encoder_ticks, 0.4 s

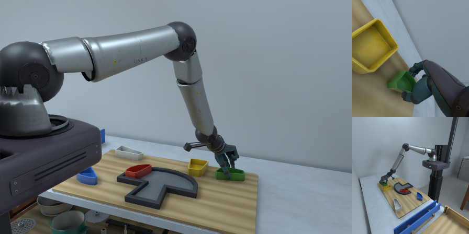R joints 28 78 10 71 16 -16 -61, 682 -263 42, 10 -43 -90, 99 9 6, 50, tips 15 13 124, 24 76 125, 6 78 125, -10 41 65, -22 39 59. Torso joints 854. Base. Camera -260 -448 501, 88 40 -25, 42 -91 3
2367,2935,2158,2851,2226,1860,1360,50,15,13,124,24,76,125,6,78,125,-10,41,65,-22,39,59,854,0,0,2048

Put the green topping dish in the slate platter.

2362,2888,2151,2891,2238,1867,1360,34,16,25,124,23,68,124,6,72,124,-10,41,61,-21,40,55,854,0,0,2048
